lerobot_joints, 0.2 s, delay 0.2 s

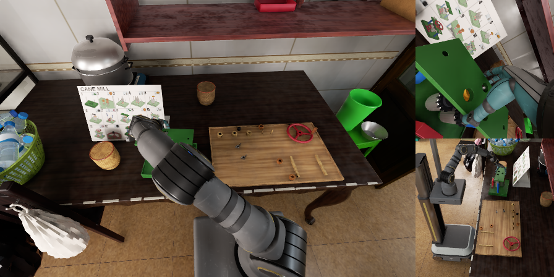R joints -65 48 -30 80 -23 39 64, 516 307 935, 3 -19 -98, 100 -8 4, 81, tips 15 -15 100, 25 83 105, 1 82 108. Torso joints 578. Base. Camera 15 155 1543, 61 -4 -79, -7 -100 0
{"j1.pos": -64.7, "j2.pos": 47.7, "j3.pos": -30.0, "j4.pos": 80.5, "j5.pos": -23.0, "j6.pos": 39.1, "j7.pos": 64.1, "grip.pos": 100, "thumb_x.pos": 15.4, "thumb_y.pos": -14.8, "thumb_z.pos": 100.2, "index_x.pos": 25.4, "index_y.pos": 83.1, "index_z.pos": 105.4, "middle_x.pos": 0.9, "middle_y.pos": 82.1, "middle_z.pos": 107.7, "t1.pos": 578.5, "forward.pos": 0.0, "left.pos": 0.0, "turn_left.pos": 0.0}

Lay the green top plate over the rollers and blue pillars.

{"j1.pos": -64.6, "j2.pos": 48.4, "j3.pos": -30.0, "j4.pos": 80.5, "j5.pos": -22.9, "j6.pos": 38.6, "j7.pos": 64.5, "grip.pos": 87, "thumb_x.pos": 12.0, "thumb_y.pos": 0.6, "thumb_z.pos": 102.2, "index_x.pos": 25.1, "index_y.pos": 65.4, "index_z.pos": 107.3, "middle_x.pos": 0.8, "middle_y.pos": 62.9, "middle_z.pos": 106.1, "t1.pos": 578.7, "forward.pos": 0.1, "left.pos": 0.1, "turn_left.pos": 0.0}
